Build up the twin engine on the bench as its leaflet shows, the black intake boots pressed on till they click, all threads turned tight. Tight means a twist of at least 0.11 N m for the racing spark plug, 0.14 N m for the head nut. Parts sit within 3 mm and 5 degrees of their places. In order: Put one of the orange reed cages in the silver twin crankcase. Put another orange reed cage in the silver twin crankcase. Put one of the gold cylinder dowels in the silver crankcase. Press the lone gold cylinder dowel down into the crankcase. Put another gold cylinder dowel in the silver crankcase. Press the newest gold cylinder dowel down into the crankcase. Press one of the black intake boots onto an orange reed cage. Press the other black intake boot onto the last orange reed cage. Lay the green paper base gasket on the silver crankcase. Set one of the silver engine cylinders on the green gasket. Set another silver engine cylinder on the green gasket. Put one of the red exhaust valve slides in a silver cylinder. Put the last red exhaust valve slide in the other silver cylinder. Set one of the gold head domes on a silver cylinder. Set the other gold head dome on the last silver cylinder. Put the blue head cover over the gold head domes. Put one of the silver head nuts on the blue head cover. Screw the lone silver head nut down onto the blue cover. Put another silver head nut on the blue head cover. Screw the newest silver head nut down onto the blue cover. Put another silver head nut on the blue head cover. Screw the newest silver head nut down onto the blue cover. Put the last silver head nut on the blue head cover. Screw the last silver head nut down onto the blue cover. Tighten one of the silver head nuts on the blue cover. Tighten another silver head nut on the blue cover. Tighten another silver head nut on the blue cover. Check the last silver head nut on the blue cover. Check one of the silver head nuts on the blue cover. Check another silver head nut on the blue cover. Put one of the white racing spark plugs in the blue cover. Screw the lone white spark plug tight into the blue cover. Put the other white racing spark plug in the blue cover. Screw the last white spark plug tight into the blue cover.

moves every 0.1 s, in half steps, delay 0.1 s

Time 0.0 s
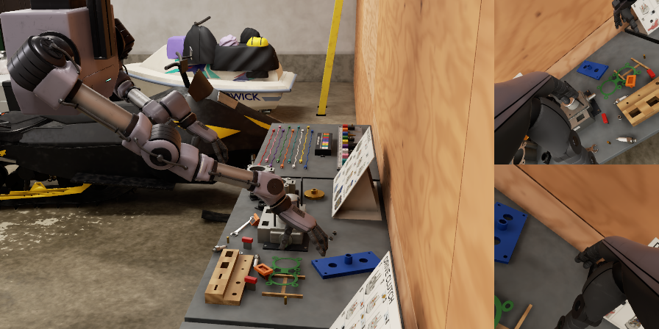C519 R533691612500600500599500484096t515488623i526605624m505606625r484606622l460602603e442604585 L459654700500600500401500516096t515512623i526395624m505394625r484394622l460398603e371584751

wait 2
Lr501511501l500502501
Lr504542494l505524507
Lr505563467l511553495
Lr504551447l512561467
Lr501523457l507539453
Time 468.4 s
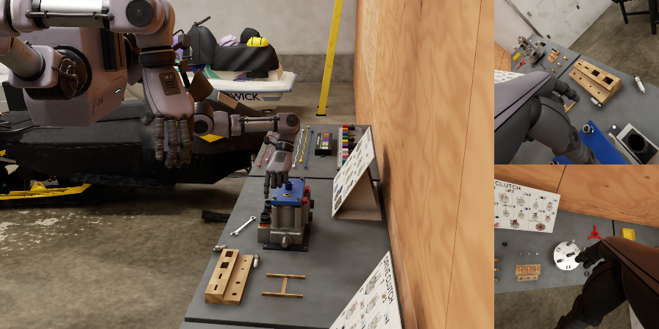C519 R458574500464589529562546436096t515488623i526605624m505606625r484606622l460602603e379516495 L517684706500600500537500593061t515506625i525404626m505456575r489460566l473463559e455619707

L498502500498438500500i499509493
L498502500500432500500t500495496i499509490
L498502500500428498500t500493492i499510487
L500500500498428498500t500491487i499510490
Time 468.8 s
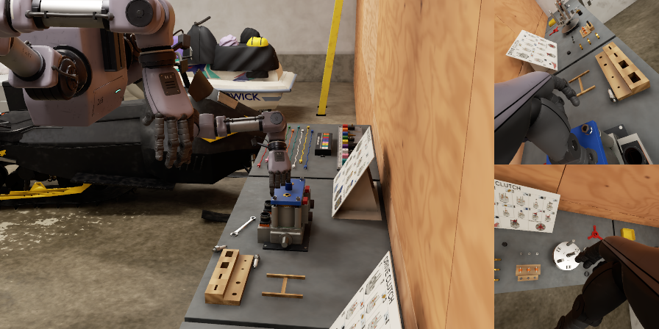C519 R458574500464589529562546436096t515488623i526605624m505606625r484606622l460602603e379516495 L517684706499600501491499600043t515495623i524418617m505456575r489460566l473463559e442624715

L500502500498428498500t500490487i499510495
L498502500500428498500t500490491i499510498
L498502498500428500500t500490496i499505500
L500502500500428500500t500490499i499505500
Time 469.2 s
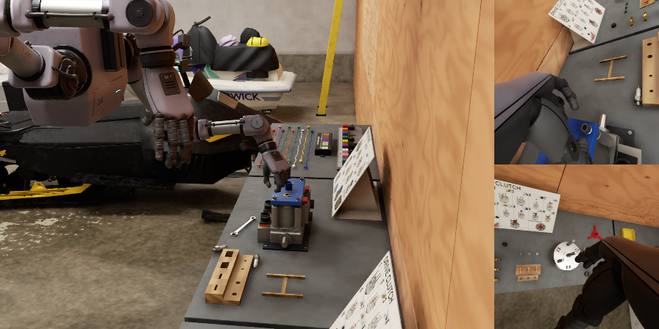C519 R458574500464589529562546436096t515488623i526605624m505606625r484606622l460602603e379516495 L516685706499600500437500578022t515481609i523431610m505456575r489460566l473463559e423629722

L500502500500428498500t500495500i499505500
L498502500500428498500
L498502498500428498500t500499500i500502500
L500502498500428500500t500498500
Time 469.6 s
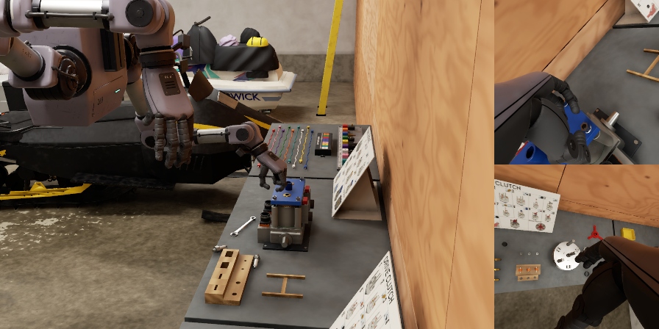C519 R458574500464589529562546436096t515488623i526605624m505606625r484606622l460602603e379516495 L516685706500600499407500536014t515475609i522436610m505456575r489460566l473463559e413635716

L500502500502428500500
L500502500502428500500t500500499
L498502500502428500500t500498499i500503499m500500499
L498504500502428502500t500499500i500500499
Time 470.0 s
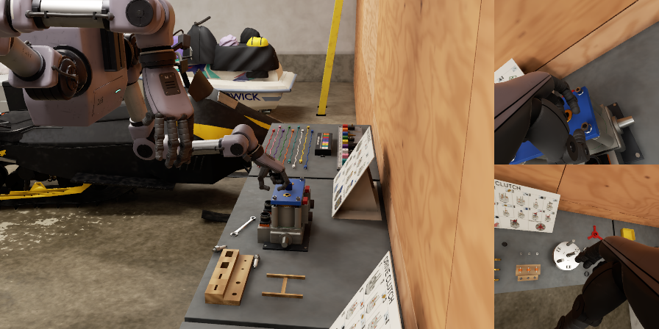C519 R458574500464589529562546436096t515488623i526605624m505606625r484606622l460602603e379516495 L516685706501600499400500490013t515474608i522436610m505456575r489460566l473463559e411639706

L500504500502428502500t500499500i500501499
L502502498502428500500t500498500i500498500
L500502500502430502500i500499501m500500501
L500502500500428502500
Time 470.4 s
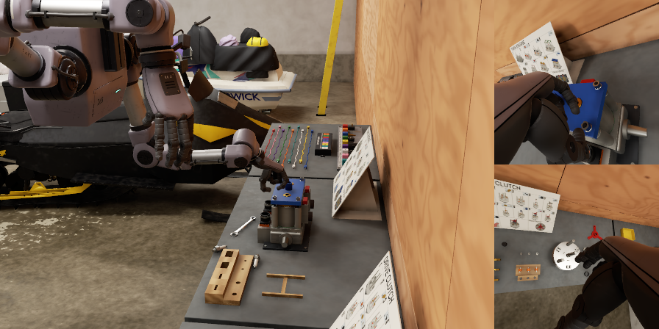C519 R458574500464589529562546436096t515488623i526605624m505606625r484606622l460602603e379516495 L516685706501600500419501442010t516472608i522436609m505456574r489460566l473463559e413641693

L500502500500426502500
L498502500502428502500
L500502500502428502500
L500502498500428502500
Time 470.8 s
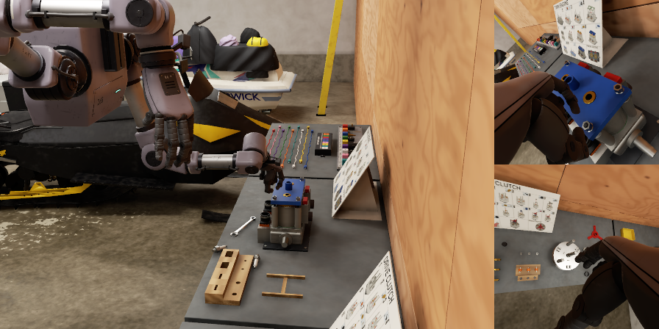C519 R458574500464589529562546436096t515488623i526605624m505606625r484606622l460602603e379516495 L516686706501600500459500409010t516471608i522436610m505456575r489460566l473463559e422640683

L500500500500432502500
L500500500500440502500
L500500500500450502500
L500500500500462502500
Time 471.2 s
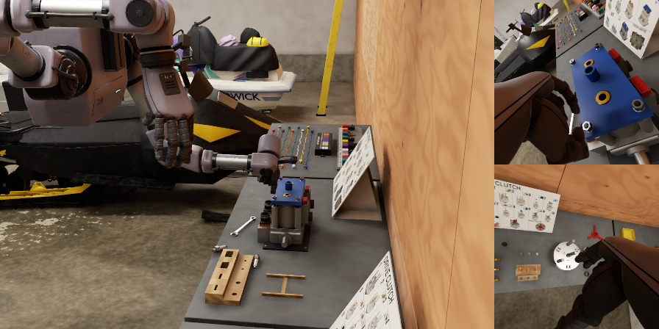C519 R458574500464589529562546436096t515488623i526605624m505606625r484606622l460602603e379516495 L516686706500600500506500400010t516471608i522436610m505456575r489460566l473463559e434636678

L498500500500480500500
L500500500500494500500
hold
hold
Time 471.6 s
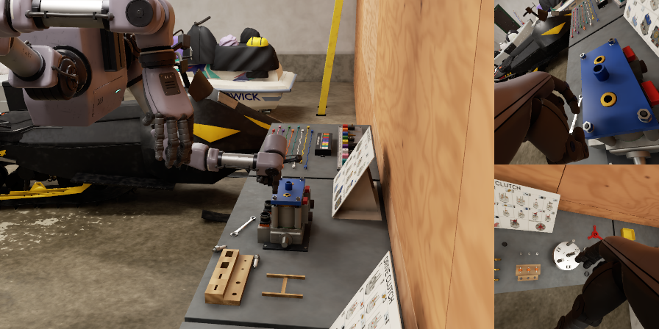C519 R458574500464589529562546436096t515488623i526605624m505606625r484606622l460602603e379516495 L516686706500600500519500402010t516471608i522436610m505456575r489460566l473463559e439634678

hold
hold
L500510500500478500500
L500520498500458500500
L502524498500450500500
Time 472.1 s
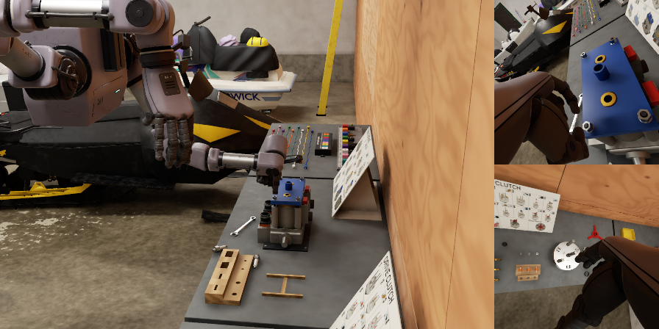C519 R458574500464589529562546436096t515488623i526605624m505606625r484606622l460602603e379516495 L516687706500600500529500404010t516471608i522436610m505456575r489460566l473463559e443632677

L500524500500450500500t500499500i500502500
L498524500500448500500t500496500i500505500
L500522500500452500500i500505500
L500514500500470502500t500496500i500505500
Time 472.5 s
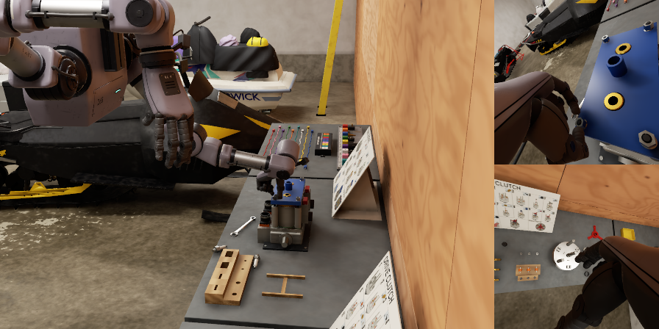C519 R458574500464589529562546436096t515488623i526605624m505606625r484606622l460602603e379516495 L516692706500600500558500419008t516470608i522438610m505456575r489460566l473463559e451627677

Li500505500
Lt500503500i499505500
L498502500500504500500t500501500i500501500
L500502500500524500500t501491496i499508495m500500498r500500499l500499499
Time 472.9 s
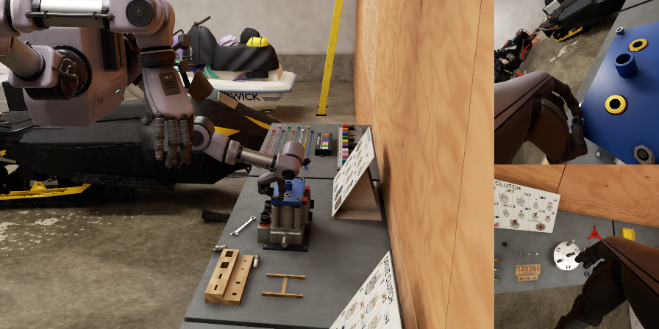C519 R458574500464589529562546436096t515488623i526605624m505606625r484606622l460602603e379516495 L516693706500600501569501427003t515468608i522443610m505456575r489460566l473463559e456623677

L500502500498546500500t503481491i499514490m500500497r500500497l500500498
L498502500500558500500t504476487i499520485m500500497l500500497
L500500502500560500500t504478488m500500497r500500497
L500500502500562500500t503477487i498522484m500500497r500500497l500500498
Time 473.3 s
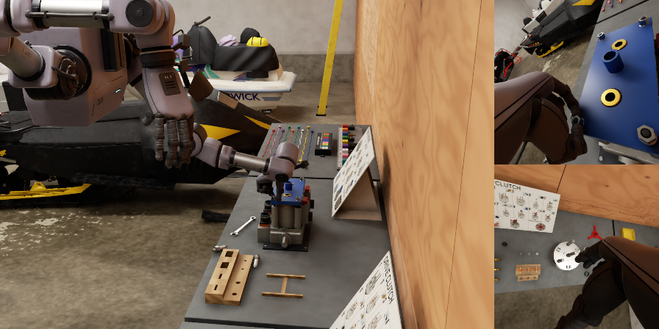C519 R458574500464589529562546436096t515488623i526605624m505606625r484606622l460602603e379516495 L516694706499600500547500412001t516466608i522444609m505456572r489460563l473463558e448629677

L500500502500562498500m500500497l500500498
L500502502500558498500m500500497r500500497l500500498
L502502502500560500500m500500497r500499497l500500498
L502502502500560500500
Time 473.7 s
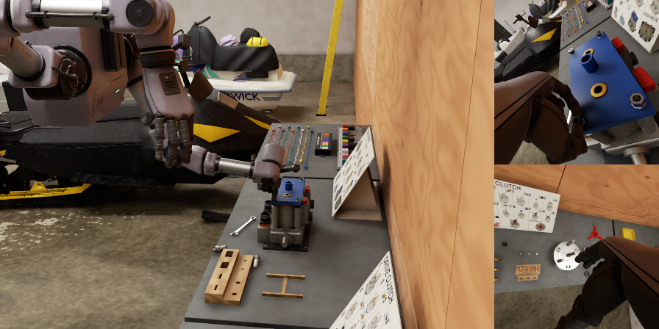C519 R458574500464589529562546436096t515488623i526605624m505606625r484606622l460602603e379516495 L516694706500600500504500400001t516466608i522444610m505456568r489460560l473463555e436636678

L502502500498560500500m500500497r500499498l500499498
L502502500498560500500
L500502500500556500500t503482490i499517488r500499499
L500502500500534498500t501494497i499506496m500500501r500500501l500501501
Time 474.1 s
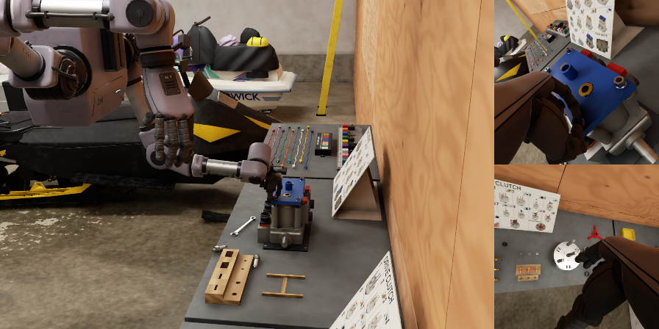C519 R458574500464589529562546436096t515488623i526605624m505606625r484606622l460602603e379516495 L516693707500600500461500408001t515466608i522445610m505456565r488459557l473462553e425640682

Lt500501500i500499500m500500502
hold
Lt500502500i500499500
Li500498500
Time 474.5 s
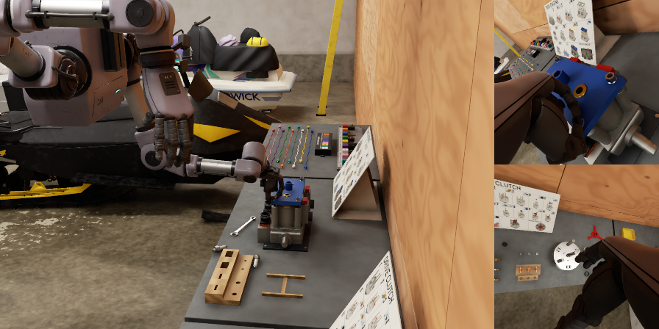C519 R458574500464589529562546436096t515488623i526605624m505606625r484606622l460602603e379516495 L516694707500600500448500415001t516467608i522444610m505456566r488459558l473463554e421641684

Lt500504500i500495500m500500501r500501501l500500501
Lt500506500i501492500m500500504r500501504l500500503
Lm500500505r500501505l500500504
Lt500503500m500500505r500500505l500500504
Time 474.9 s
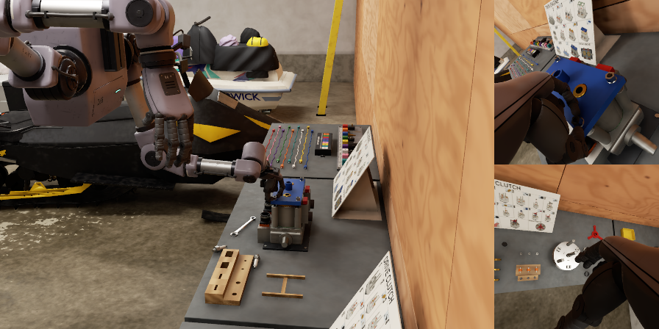C519 R458574500464589529562546436096t515488623i526605624m505606625r484606622l460602603e379516495 L516694707500600500448500415009t516471608i522438609m505456569r489460560l473463555e421641684

Lm500500504r500500504
Lt500499500l500500502
Lr500500502
Li500501500
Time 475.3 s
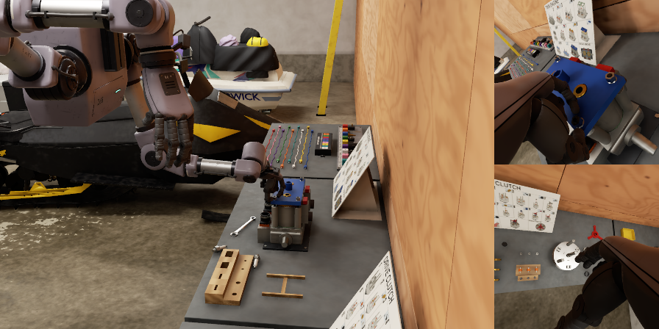C519 R458574500464589529562546436096t515488623i526605624m505606625r484606622l460602603e379516495 L516694707501600500448500415012t516473608i522435609m505456574r489460565l473463559e421641684

Lt500495499i499504498m500500499r500500499l500499499
Lt501492498i500507497m500500497r500500497l500500497
Lt501492498i500507497
Lt500503501i500497502m500500502r500500502l500500501
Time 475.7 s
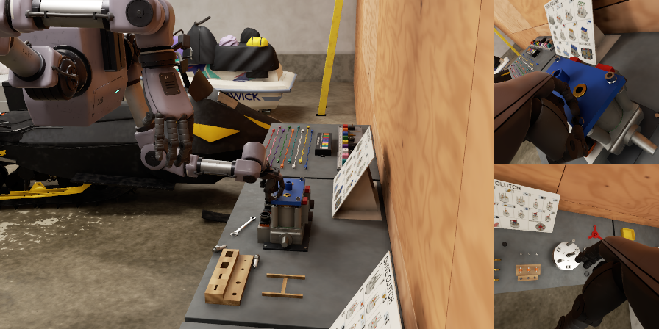C519 R458574500464589529562546436096t515488623i526605624m505606625r484606622l460602603e379516495 L516694707500600500448500415004t516467607i522440607m505456572r489460564l473462557e421641684

L500500500500488500500t499505502r500500503
L500500500500474500500t500501500i500500501m500500502r500500502
L500500498500466502500t501488495i499513494m500500498r500500498l500500499
L500500500500468502500t503479490i498521488m500500497r500500497l500500497
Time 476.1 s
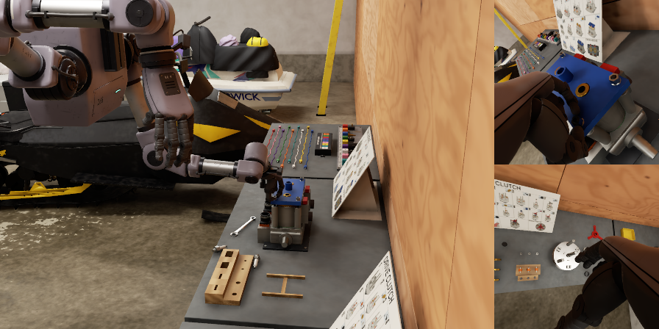C519 R458574500464589529562546436096t515488623i526605624m505606625r484606622l460602603e379516495 L516694707500600500459500409006t516469608i522439609m505456574r489460566l473462559e423640683

L500498500500480500500t503478488i498520487m500500497r500500497
Lm500500497r500500497l500500498
Lt504478488m500500497r500500497l500500498
L500500502500504500500i498520486m500500497r500500497l500500498
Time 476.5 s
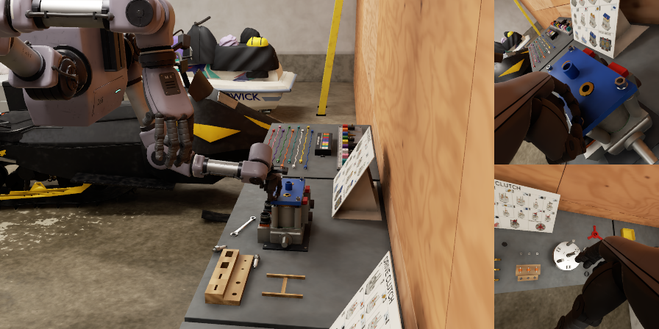C519 R458574500464589529562546436096t515488623i526605624m505606625r484606622l460602603e379516495 L516694706500600500470500405001t515466607i522443609m505456570r489460562l473462556e427639681

L500502502500524500500m500500497r500500497l500500498
L502502502500544500500
L502502502500554500500m500500497r500499497l500499498
L502502502500558500500
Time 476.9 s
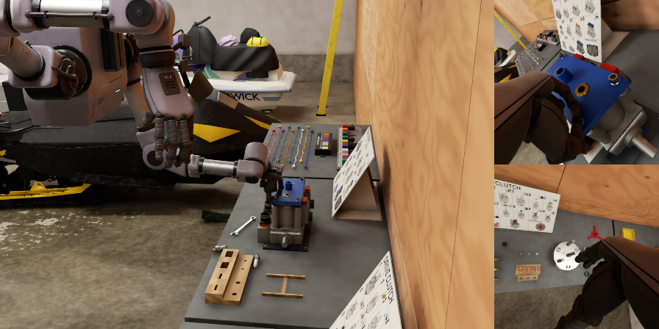C519 R458574500464589529562546436096t515488623i526605624m505606625r484606622l460602603e379516495 L516694707500600500451500413001t516466608i522443609m505456567r489460559l473462554e423640683

L502502502500558500500t504478487m500500497l500499498
L502502502500558500500m500499498r500499499l500499499
L504502500500558500500
L504502500500554500500t503483491i499516490
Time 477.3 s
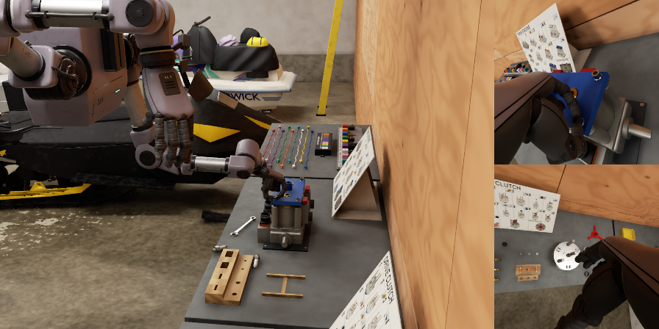C519 R458574500464589529562546436096t515488623i526605624m505606625r484606622l460602603e379516495 L517694707500600501420500440001t516466608i522443609m505456563r488458556l472461552e416641689

L504502500498536500500t500494497i499506497
Lt499500500i500500499m500501501r500501500l500501500
L502502498500504500500t499500500i500499500
Lt499500500
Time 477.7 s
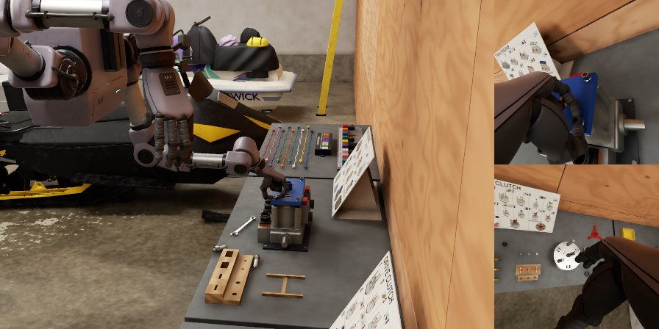C519 R458574500464589529562546436096t515488623i526605624m505606625r484606622l460602603e379516495 L517694707500600500409500458003t517467608i522443609m505456564r488458556l473461552e413641695

L500500500t500501500i500498501
Lt500503500i500497500
Lt500505500i500496500
Lt500505500
Lt500502500i500497500m500500502r500500502l500500502
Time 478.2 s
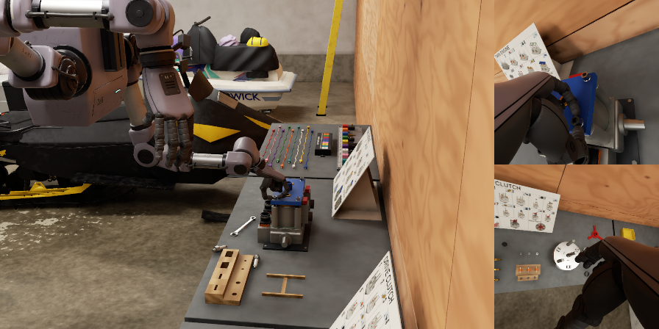C519 R458574500464589529562546436096t515488623i526605624m505606625r484606622l460602603e379516495 L517694707500600500409500458008t516470608i522439609m505456564r488459556l473462551e413641694

Lm500500505r500501505l500501504
Lm500500506r500501505l500501505
Lm500500506r500501505l500500504
hold
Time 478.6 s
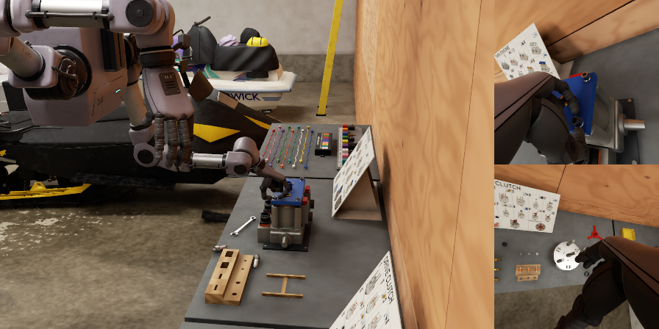C519 R458574500464589529562546436096t515488623i526605624m505606625r484606622l460602603e379516495 L517694707500600500409500458010t516472608i522437609m505456569r489460561l473463556e413641694

Lr500500503l500500502
Lm500500502
Lr500500502
Ll500500501
L500496500m500500501r500500501
L500480500500496500500l500500501
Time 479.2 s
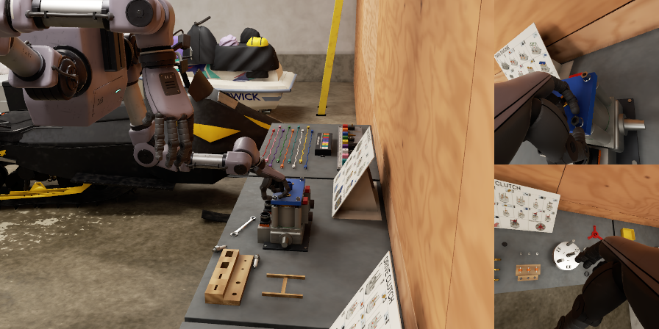C519 R458574500464589529562546436096t515488623i526605624m505606625r484606622l460602603e379516495 L517694707500600500409500458010t516472608i522437609m505456573r489460565l473462558e413641695

L500462500500492500500i500499501r500500501
L500456500500486500500
L500464500500482500500
L500482500500488500500
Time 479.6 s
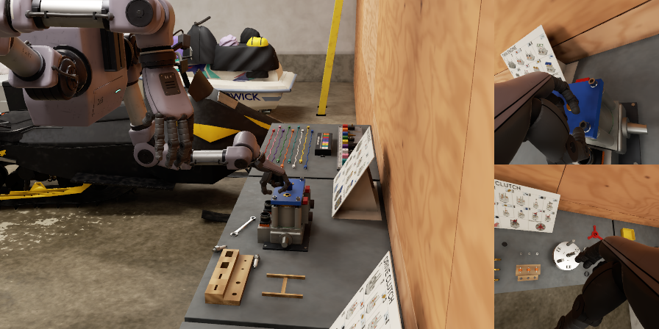C519 R458574500464589529562546436096t515488623i526605624m505606625r484606622l460602603e379516495 L517687707500600500412500453010t516472608i522436610m505457574r489460566l473462559e413641694

L500494500
hold
hold
B501500500
B509502500
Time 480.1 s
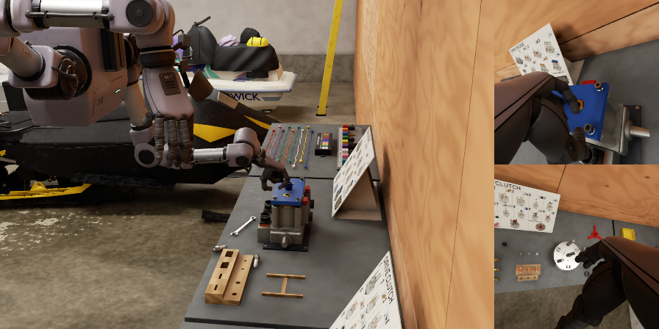C519 R458574500464589529562546436096t515488623i526605624m505606625r484606622l460602603e379516495 L517685707500600500414500448010t516472608i522436610m505457574r489460566l473462559e414641693

B524505500
B539508499
B549510499
B553511499
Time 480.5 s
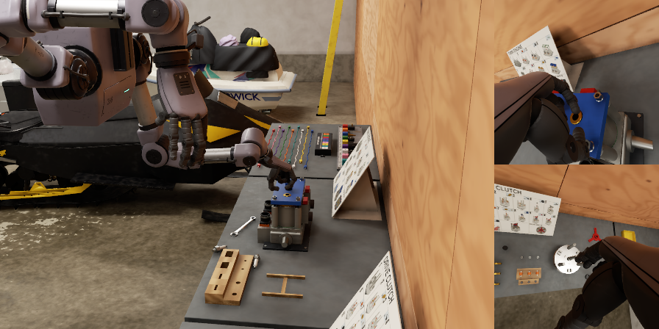C519 R466574501464589529562546436096t515488623i526605624m505606625r484606622l460602603e387516495 L526685707500600500414501449010t516472608i522436610m505457574r489460566l473462559e423641694

B549510499
B540508499
B523505499
hold
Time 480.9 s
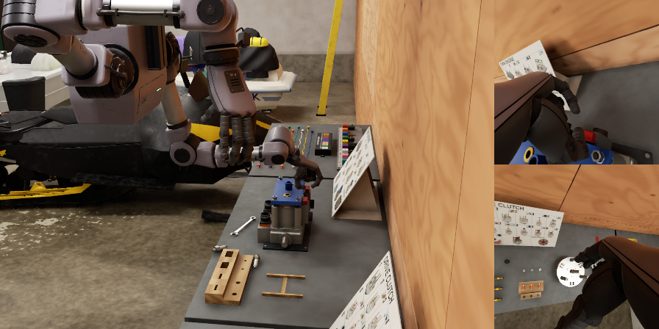C519 R487573501465589529561546436096t515488623i526605624m505606625r484606622l460602603e408516496 L548684708501600500414501449010t516472608i522436610m505457574r489460566l473462559e444641695

hold
L496502500
hold
hold
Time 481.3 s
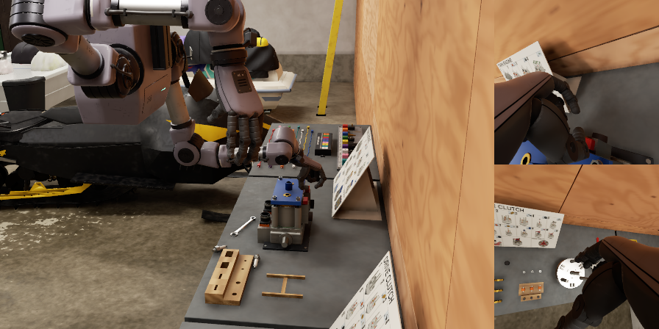C519 R489574501464589529561546436096t515488623i526605624m505606625r484606622l460602603e410516497 L549685708500600500414500449010t516472608i522436610m505457574r489460566l473462559e446641695

hold
L499500514500488500500
L496500530500476500500
L494500547500464500500
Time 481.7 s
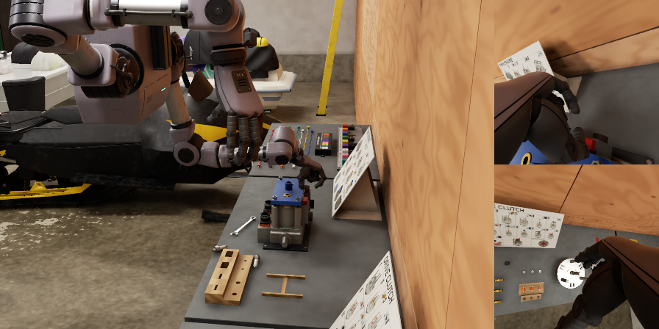C519 R489574501464589529561546436096t515488623i526605624m505606625r484606622l460602603e410516497 L549685709500600500416500446010t516472608i522436610m505457574r489460566l473462559e446641695

L492500559500456500500
L493500569500446500500
L492500577500438500500
L490500579500436500500
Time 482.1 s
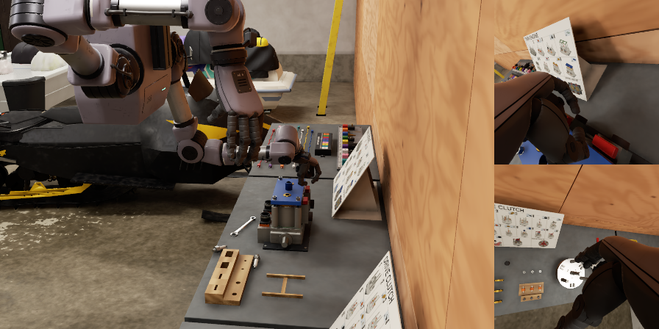C519 R489574502465589529561546436096t515488623i526605624m505606625r484606622l460602603e410516497 L547685723500600500442500419010t516472608i522436610m505457574r489460566l473462559e451639701

L490500581500436502500
L490502581500436502500
L492502577502438500500
L491506567502444502500
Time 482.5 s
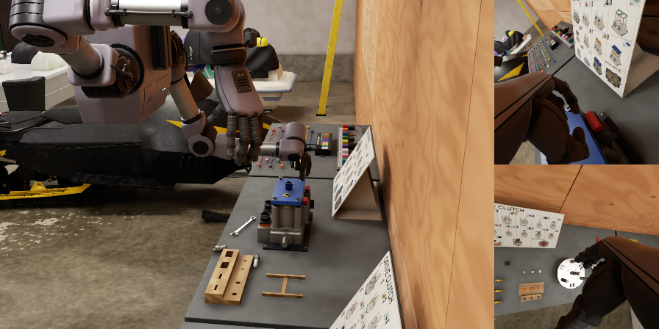C519 R489574502465589529561546436096t515488623i526605624m505606625r484606622l460602603e410516497 L546685738500600499479499402010t516472608i522436610m505457574r489460566l473462559e458636706

L494510555500454502500
L497518534500468500500
L497526518500478500500
L498520504
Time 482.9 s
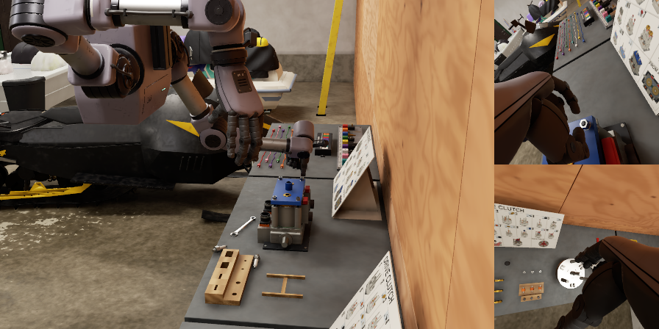C519 R489574502465589529561546436096t515488623i526605624m505606625r484606622l460602603e410516497 L544687750500600500514500401010t516472608i522436610m505457574r489460566l473462559e467632709

hold
L500500500
hold
hold
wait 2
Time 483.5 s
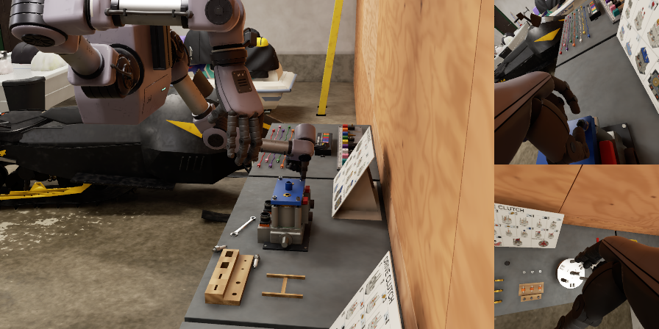C519 R489574502464589529561546436096t515488623i526605624m505606625r484606622l460602603e410516497 L544690750500600500518500402010t516472608i522436610m505457574r489460566l473462559e469631708

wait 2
L498506502500508500500
L498514502502518500500t500498501i500502500
L498518502502522500500t499495501i499505500
L500518500500520500500t499495500
